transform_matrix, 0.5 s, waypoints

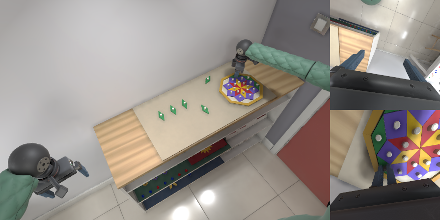R 819 -638 39, 0 0 -100, -69 72 0, 11. L 626 395 324, 0 0 -100, 0 100 0, 110. Base. Camera 264 186 990, 51 -26 -82, -55 -83 -8
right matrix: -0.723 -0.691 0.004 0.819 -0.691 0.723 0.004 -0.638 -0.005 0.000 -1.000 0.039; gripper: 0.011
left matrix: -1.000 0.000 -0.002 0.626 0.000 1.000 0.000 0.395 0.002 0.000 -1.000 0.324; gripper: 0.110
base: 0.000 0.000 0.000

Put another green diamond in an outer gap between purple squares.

right matrix: -0.723 -0.691 0.003 0.819 -0.691 0.723 0.004 -0.638 -0.005 0.001 -1.000 0.045; gripper: 0.023
left matrix: -1.000 0.000 -0.002 0.626 0.000 1.000 0.001 0.395 0.002 0.001 -1.000 0.324
